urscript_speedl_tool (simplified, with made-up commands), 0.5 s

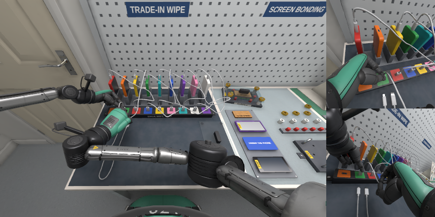R -168 405 302, 4 86 51, 48 -46 75, 0, tips 18 39 107, 19 51 108, 7 45 63, -10 43 56, -22 42 51. L -205 427 405, 66 74 -12, 2 -17 -98, 0, tips 15 -39 126, 17 -49 125, 7 -45 63, -10 -43 56, -22 -42 51. Base. Head 0 43. Camera 490, 0 74 67, 100 0 0

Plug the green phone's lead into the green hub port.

right: speedl(in_tool([-0.004, 0.009, 0.002, 0.05, 0.04, -0.05]), a=5)
right: rq_move(255)
right: set_thumb([0.000, 0.000, 0.000])
right: set_index([0.000, 0.000, 0.000])
right: set_middle([0.000, 0.000, 0.000])
right: set_ring([0.000, 0.000, 0.000])
right: set_little([0.000, 0.000, 0.000])
left: speedl(in_tool([0.013, -0.001, -0.011, 0.00, 0.00, 0.00]), a=5)
left: rq_move(255)
left: set_thumb([0.000, 0.005, 0.003])
left: set_index([-0.001, -0.004, 0.002])
left: set_middle([0.000, 0.000, 0.000])
left: set_ring([0.000, 0.000, 0.000])
left: set_little([0.000, 0.000, 0.000])
set_base([0.000, 0.000, 0.000])
set_head([0.00, 0.00])
